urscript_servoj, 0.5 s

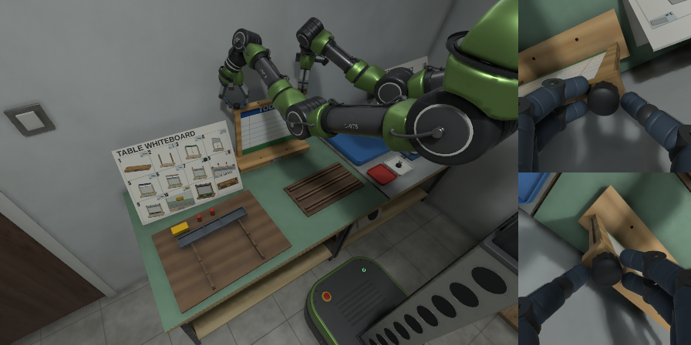R joints -20 55 57 -31 -94 -123, 741 -29 314, -7 7 -100, -71 70 9, 27, tips 0 -22 145, 12 21 146, -12 22 146. L joints 2 54 59 -28 -91 -130, 766 281 314, -5 -8 -100, 54 84 -10, 28, tips 0 23 145, 12 -22 146, -12 -22 146. Torso joints 679. Base. Camera -37 666 874, 58 -36 -73, -52 -86 1
servoj([-0.3488, 0.9567, 0.9903, -0.5407, -1.6436, -2.1403]) # right
rq_move(201) # right
set_thumb([0.000, -0.022, 0.145]) # right
set_index([0.012, 0.021, 0.146]) # right
set_middle([-0.012, 0.022, 0.146]) # right
servoj([0.0281, 0.9347, 1.0329, -0.4876, -1.5920, -2.2729]) # left
rq_move(199) # left
set_thumb([0.000, 0.023, 0.145]) # left
set_index([0.012, -0.022, 0.146]) # left
set_middle([-0.012, -0.022, 0.146]) # left
set_torso([0.679])
set_base([0.000, 0.000, 0.0000])

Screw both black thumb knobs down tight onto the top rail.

servoj([-0.3074, 0.8717, 1.1569, -0.1752, -1.4366, -2.8642]) # right
set_thumb([0.000, -0.020, 0.146]) # right
set_index([0.012, 0.020, 0.147]) # right
set_middle([-0.012, 0.021, 0.146]) # right
servoj([0.0145, 1.0822, 0.7391, -0.6345, -1.8781, -1.5669]) # left
rq_move(200) # left
set_thumb([0.000, 0.022, 0.145]) # left
set_index([0.012, -0.020, 0.146]) # left
set_middle([-0.012, -0.020, 0.146]) # left
set_base([0.000, 0.000, -0.0002])
